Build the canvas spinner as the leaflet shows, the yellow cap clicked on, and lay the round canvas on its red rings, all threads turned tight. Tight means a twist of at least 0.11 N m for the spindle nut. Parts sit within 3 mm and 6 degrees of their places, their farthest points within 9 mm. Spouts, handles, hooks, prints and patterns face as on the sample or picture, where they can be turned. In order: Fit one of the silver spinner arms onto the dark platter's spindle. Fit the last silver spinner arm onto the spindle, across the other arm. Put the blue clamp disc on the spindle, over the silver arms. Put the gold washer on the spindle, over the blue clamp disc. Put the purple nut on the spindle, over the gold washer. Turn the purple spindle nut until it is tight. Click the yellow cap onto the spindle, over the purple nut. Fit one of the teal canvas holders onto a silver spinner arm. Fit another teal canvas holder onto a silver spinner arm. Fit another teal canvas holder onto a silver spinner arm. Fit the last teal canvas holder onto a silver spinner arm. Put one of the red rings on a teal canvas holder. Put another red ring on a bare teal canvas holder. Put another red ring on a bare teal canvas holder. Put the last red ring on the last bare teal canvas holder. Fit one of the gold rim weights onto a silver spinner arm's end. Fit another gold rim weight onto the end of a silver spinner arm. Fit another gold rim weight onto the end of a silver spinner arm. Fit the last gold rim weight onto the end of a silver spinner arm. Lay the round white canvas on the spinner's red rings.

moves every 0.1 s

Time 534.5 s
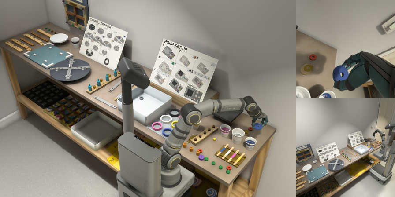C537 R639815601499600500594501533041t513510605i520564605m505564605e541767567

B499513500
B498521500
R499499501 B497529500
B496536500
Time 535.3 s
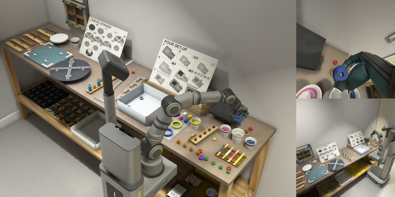C537 R614815619499600500594501534041t513510605i520564605m505564605e518767583

B494562500
B494566500
B493569501
B492571501
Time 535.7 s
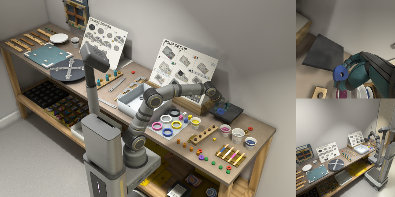C537 R591815636499600500594501534041t513510605i520564605m505564605e495767599

B492573500
B493574500
B493573501
B493572501
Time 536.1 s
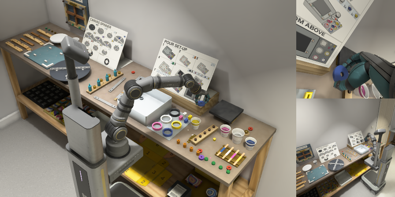C537 R565815654499600500594501534041t513510605i520564605m505564605e470767617

B492571500
B493570500
B493567500
B494562500
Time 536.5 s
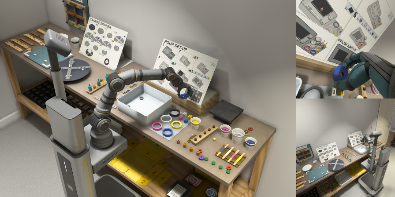C537 R543815669500600500594501534041t513510605i520564605m505564605e445766635

B494558500
B494553501
B495548501
B496542500
